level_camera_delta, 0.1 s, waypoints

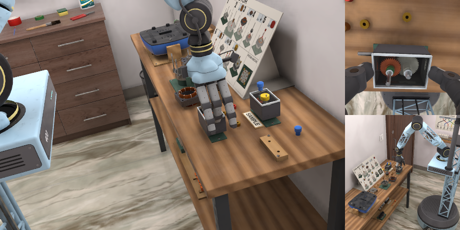R 24 537 899, 2 100 -3, 24 -4 -97, 78, tips 0 -53 175, 30 95 176, 0 48 177, -30 95 176. Camera 615, -8 51 86, 99 16 0

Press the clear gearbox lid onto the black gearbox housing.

R500502500500500500489t500499500i500500500m500500501r500500500
